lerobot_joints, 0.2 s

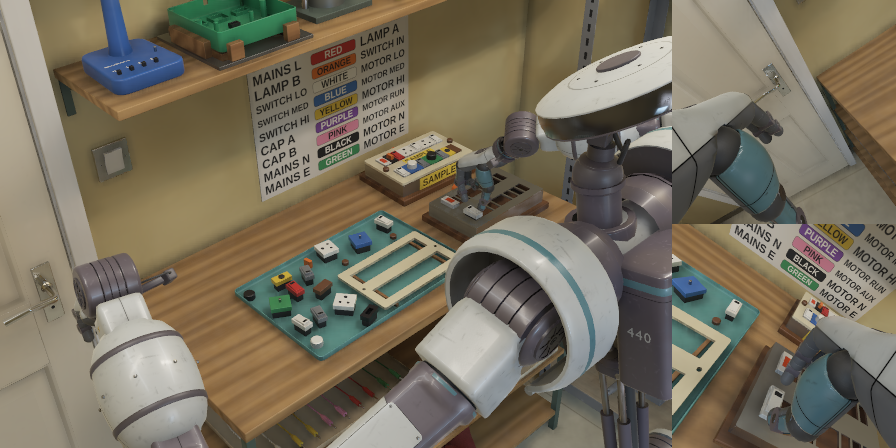R joints 66 75 -70 108 52 -49 44, 656 -437 112, 0 0 -100, 100 1 0, 20, tips 22 30 153, 23 85 155, 9 55 92. L joints 20 61 16 109 61 -85 9, 589 575 289, 0 0 -100, -100 0 0, 119, tips 21 14 152, 30 -130 154, 6 -130 154. Torso joints 547. Base. Camera -496 923 1249, 65 -51 -56, -65 -76 -5
{"right_j1.pos": 65.7, "right_j2.pos": 74.6, "right_j3.pos": -69.6, "right_j4.pos": 107.8, "right_j5.pos": 51.8, "right_j6.pos": -49.2, "right_j7.pos": 44.0, "right_grip.pos": 17, "right_thumb_x.pos": 21.9, "right_thumb_y.pos": 29.7, "right_thumb_z.pos": 153.2, "right_index_x.pos": 22.7, "right_index_y.pos": 85.4, "right_index_z.pos": 154.9, "right_middle_x.pos": 9.0, "right_middle_y.pos": 54.6, "right_middle_z.pos": 92.4, "left_j1.pos": 20.2, "left_j2.pos": 60.9, "left_j3.pos": 16.3, "left_j4.pos": 109.1, "left_j5.pos": 61.0, "left_j6.pos": -84.7, "left_j7.pos": 9.1, "left_grip.pos": 100, "left_thumb_x.pos": 21.4, "left_thumb_y.pos": 13.5, "left_thumb_z.pos": 151.9, "left_index_x.pos": 29.9, "left_index_y.pos": -129.6, "left_index_z.pos": 153.6, "left_middle_x.pos": 5.8, "left_middle_y.pos": -130.1, "left_middle_z.pos": 154.5, "t1.pos": 547.0, "forward.pos": 0.0, "left.pos": 0.0, "turn_left.pos": 0.0}

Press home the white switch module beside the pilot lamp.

{"right_j1.pos": 65.5, "right_j2.pos": 75.8, "right_j3.pos": -69.5, "right_j4.pos": 109.3, "right_j5.pos": 51.6, "right_j6.pos": -49.3, "right_j7.pos": 44.4, "right_grip.pos": 16, "right_thumb_x.pos": 22.0, "right_thumb_y.pos": 29.8, "right_thumb_z.pos": 153.2, "right_index_x.pos": 23.2, "right_index_y.pos": 85.6, "right_index_z.pos": 154.2, "right_middle_x.pos": 8.9, "right_middle_y.pos": 54.1, "right_middle_z.pos": 92.2, "left_j1.pos": 20.0, "left_j2.pos": 60.9, "left_j3.pos": 16.4, "left_j4.pos": 109.2, "left_j5.pos": 61.0, "left_j6.pos": -84.7, "left_j7.pos": 9.1, "left_grip.pos": 100, "left_thumb_x.pos": 21.4, "left_thumb_y.pos": 13.5, "left_thumb_z.pos": 151.9, "left_index_x.pos": 29.9, "left_index_y.pos": -129.6, "left_index_z.pos": 153.6, "left_middle_x.pos": 5.8, "left_middle_y.pos": -130.1, "left_middle_z.pos": 154.5, "t1.pos": 547.0, "forward.pos": 0.0, "left.pos": 0.0, "turn_left.pos": 0.0}
